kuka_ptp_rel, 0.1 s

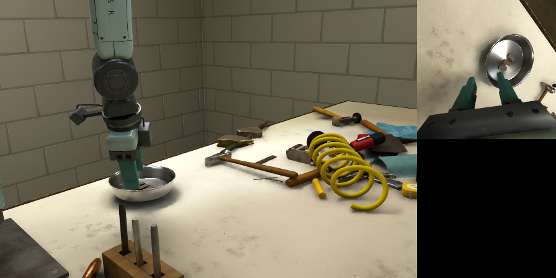R joints -17 50 24 128 14 -6 17, 285 262 984, 0 33 -94, 0 94 33, 44. Camera 449 -458 1264, -2 96 -28, 100 1 -3

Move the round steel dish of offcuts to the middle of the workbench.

PTP_REL {A1 -0.03, A2 0.27, A3 -0.04, A4 -0.12, A5 -0.07, A6 -0.14, A7 -0.01}
